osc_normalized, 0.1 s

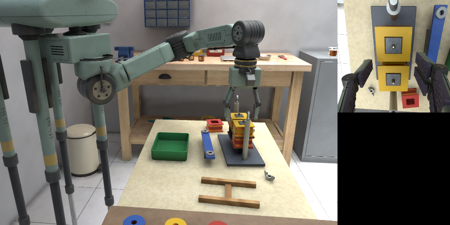R 719 82 125, 0 0 -100, -91 -41 0, 72. Base. Camera 886 -757 429, -42 84 -33, 90 44 -1

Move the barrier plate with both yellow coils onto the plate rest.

[-0.001, 0.000, -0.061, 0.000, 0.000, 0.000, -0.20, 0.000, 0.000, 0.000]
